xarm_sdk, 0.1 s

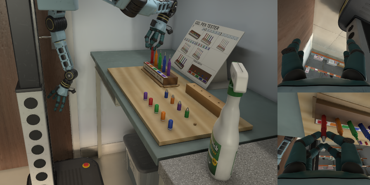R 476 -33 1060, -41 -10 -91, 23 -97 0, 9, tips 19 -12 130, 19 13 130, -19 6 131, -19 -6 131. L -20 284 642, -51 8 -86, 27 -93 -25, 112, tips 19 66 131, 19 -66 131, -19 -66 131, -19 66 131. Base. Camera 15 -1149 1323, 32 86 -40, 94 -32 5
right.set_servo_cartesian([476.2, -33.0, 1059.6, -179.9, 25.1, 13.3])
right.set_gripper_position(67)
right.move_thumb(18.5, -12.5, 130.3)
right.move_index(18.6, 12.5, 130.3)
right.move_middle(-18.6, 5.7, 130.7)
right.move_ring(-18.6, -5.5, 130.7)
left.set_servo_cartesian([-20.1, 283.5, 642.4, -163.9, 26.7, 23.3])
left.set_gripper_position(850)
left.move_thumb(18.6, 66.1, 131.1)
left.move_index(18.6, -66.1, 131.0)
left.move_middle(-18.6, -66.1, 131.0)
left.move_ring(-18.6, 66.1, 131.0)
base.move(0.0, 0.0, 0.0)

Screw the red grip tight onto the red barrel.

right.set_servo_cartesian([477.0, -34.3, 1059.8, -179.9, 25.2, 19.2])
right.move_thumb(18.5, -13.1, 130.3)
right.move_index(18.6, 14.1, 130.3)
right.move_middle(-18.6, 7.2, 130.7)
right.move_ring(-18.6, -6.1, 130.7)
left.set_servo_cartesian([-20.2, 283.9, 642.3, -164.0, 26.7, 23.3])
base.move(0.0, 0.1, 0.0)
